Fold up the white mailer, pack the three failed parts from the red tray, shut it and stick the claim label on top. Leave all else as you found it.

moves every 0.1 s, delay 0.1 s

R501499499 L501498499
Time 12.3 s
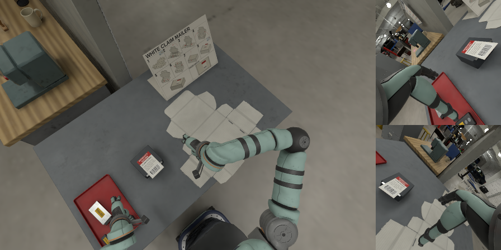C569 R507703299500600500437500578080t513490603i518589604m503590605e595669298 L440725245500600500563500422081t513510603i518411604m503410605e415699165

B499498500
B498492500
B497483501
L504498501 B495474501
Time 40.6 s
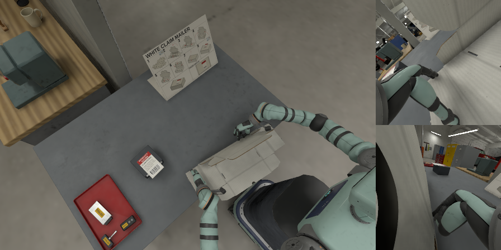C569 R572763329491583446400492504000t517537568i515540605m505537562e670744344 L519771277509599511554505416081t512517600i518411604m504406604e529721179

Lt503493503m498518504
Ri500498499 Lt503492503m498519504
Ri500499499 Lt503490503m498520503
R501498500500500501500 Lt503489504m498520503
R505493503496499504500i500500499 Lt503487504m498521503
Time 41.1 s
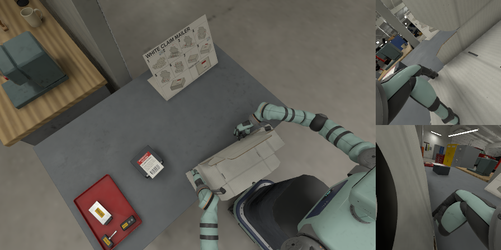C569 R572764329491583446400492504000t517537568i515540604m505537562e670744344 L519770277509599511553505416081t512515601i518411604m504406604e529721179

R510487507490498506500i501495498 Lt503487504m498522503
R513484509488497507500i501495498 Lt503486504
R512483510488498508500i501494498 Lt503485504m498523503
R508483511490501503500i501494498 Lt503484504m498523502
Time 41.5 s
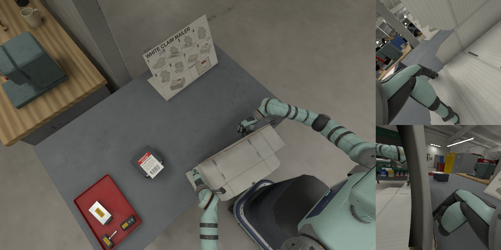C569 R576758332486574434401483502000t517537568i515538603m505537562e673746344 L519770278509599511553505416081t512514602i518411604m504407605e529721179

R505482512493504498500i501496499 Lt503483504m498524502
R503480513494505495500i501495498 Lt503482504m498525502
R502480514494505495500i501495497 Lt503482504
R502481517494507496500 Lt503482504m499525502
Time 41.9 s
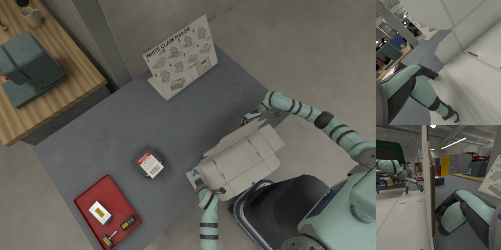C569 R579749337484566427401486510000t517537568i516534602m505537562e676743347 L519770277509599511553504415081t513512603i518411604m503408605e529721179

R502482520495508496500 Lt503482504
R502482522495508496500 Lt503482504m499525502
R501482521495508497500
R500486520495510498500
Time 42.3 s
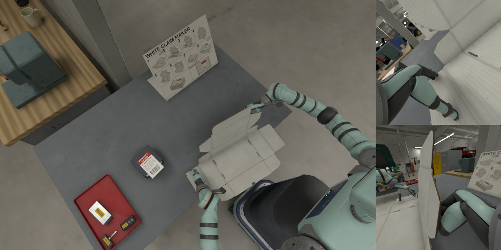C569 R580741346478561424403493522000t517537568i516531600m505537562e678737350 L519770277509599511553504416081t514509604i518411604m503409605e529720179

R499490519496511499500 Lt502483503
R499493519496511500500i499502502 Lt502484503
R498494519496511500500i498507504 Lm500524501
R497498520495512501500i499507503 Lt501485503
